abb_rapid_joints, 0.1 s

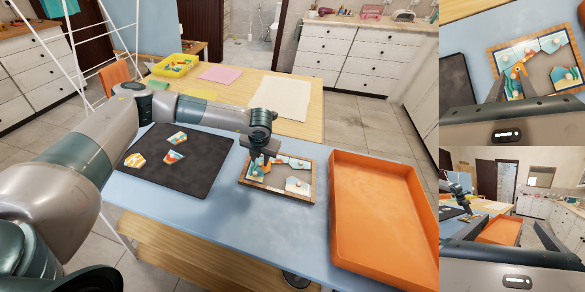R joints -44 24 66 141 112 -48 138, 340 -450 272, 93 36 -7, 36 -93 -3, 128. L joints 81 32 -97 99 -120 72 71, 692 134 51, 37 -2 -93, -6 -100 0, 38. Torso joints 705. Base. Head 26 43. Camera 128 35 636, 66 32 -68, 44 -90 0
T_ROB_R: MoveAbsJ [-44.3,23.7,66.2,140.7,112.1,-48.1,138.4], vmax, fine, tool0;
T_ROB_R: g_MoveTo 128.0;
T_ROB_L: MoveAbsJ [80.8,31.8,-96.5,99.4,-120.5,71.9,70.7], vmax, fine, tool0;
T_ROB_L: g_MoveTo 37.6;
Set_torso [705.2];
Set_base [0.0,0.0,0.0];
Set_head [25.9,42.6];

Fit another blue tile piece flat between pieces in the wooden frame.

T_ROB_R: MoveAbsJ [-44.3,23.5,66.1,140.7,112.1,-48.2,138.2], vmax, fine, tool0;
T_ROB_L: MoveAbsJ [82.9,37.0,-96.2,104.0,-118.9,74.5,74.2], vmax, fine, tool0;
Set_torso [706.7];
Set_head [25.8,42.6];
